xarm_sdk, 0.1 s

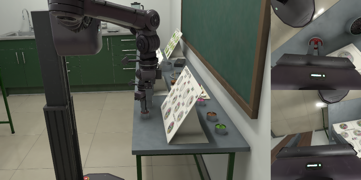R 358 -348 304, 2 -1 -100, 9 100 -1, 110. L 338 96 49, 0 0 -100, 63 78 0, 12. Base. Camera 329 -1264 684, -3 94 -35, 100 1 -4
right.set_servo_cartesian([358.3, -348.1, 304.3, -179.7, 0.9, 174.6])
right.set_gripper_position(850)
left.set_servo_cartesian([337.7, 96.3, 48.6, 180.0, 0.2, 140.8])
left.set_gripper_position(91)
base.move(0.0, 0.0, 0.0)

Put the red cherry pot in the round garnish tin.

left.set_servo_cartesian([337.5, 96.2, 55.1, 180.0, 0.3, 140.8])
left.set_gripper_position(53)
